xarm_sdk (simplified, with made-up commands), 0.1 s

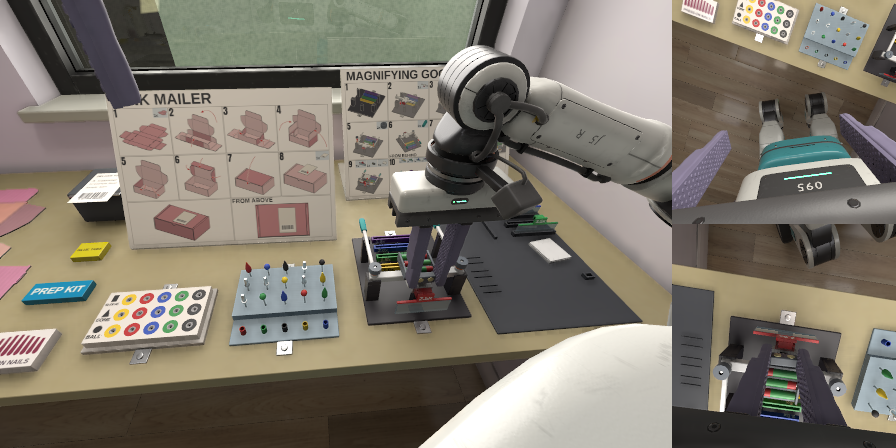R 304 -310 79, -1 0 -100, 46 89 -1, 29. L 304 27 386, 0 0 -100, 0 -100 0, 128. Base. Head -33 40. Camera 141 -47 416, 64 -42 -64, -55 -84 0
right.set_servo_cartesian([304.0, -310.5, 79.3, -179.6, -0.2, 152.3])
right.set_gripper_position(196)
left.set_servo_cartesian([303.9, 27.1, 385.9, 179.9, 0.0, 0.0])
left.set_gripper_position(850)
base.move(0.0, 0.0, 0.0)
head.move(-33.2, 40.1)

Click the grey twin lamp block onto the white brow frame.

right.set_servo_cartesian([303.9, -310.4, 75.3, -179.6, -0.2, 152.3])
right.set_gripper_position(0)
left.set_servo_cartesian([303.8, 27.1, 385.9, 179.9, 0.0, 0.0])
base.move(0.2, -0.1, 0.0)
head.move(-33.2, 40.0)
